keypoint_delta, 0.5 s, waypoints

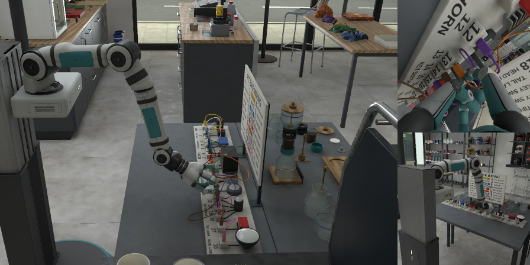R 87 948 1448, 84 53 -10, 52 -84 -15, 39, tips 0 28 99, 10 1 142, 16 21 108, -16 21 108, -10 2 143. Base. Camera 1022, 1 44 90, 100 -2 0

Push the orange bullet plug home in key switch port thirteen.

R498514500502498502498506504t500500500i488498493m500500500r500500501l512497494 B500500500
